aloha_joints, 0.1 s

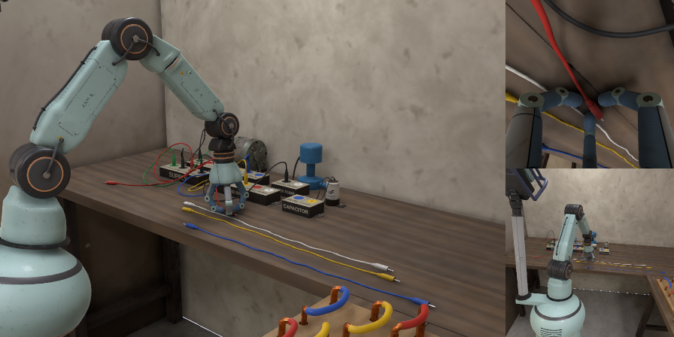R joints 16 23 106 -5 40 60, 432 -154 0, -3 -10 -99, 32 -94 9, 27, tips 0 -21 132, 19 11 133, -19 11 132. Torso joints 134. Base. Camera -681 -1248 560, 72 64 -26, 67 -74 -1
[0.273, 0.394, 1.847, -0.083, 0.704, 1.044, 0.19, 0.000, -0.021, 0.132, 0.019, 0.011, 0.133, -0.019, 0.011, 0.132, 0.134, 0.000, 0.000, 0.000]

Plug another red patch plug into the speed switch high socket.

[0.273, 0.399, 1.847, -0.091, 0.699, 1.051, 0.13, 0.000, -0.018, 0.133, 0.015, 0.008, 0.133, -0.015, 0.009, 0.132, 0.134, 0.000, 0.000, 0.000]
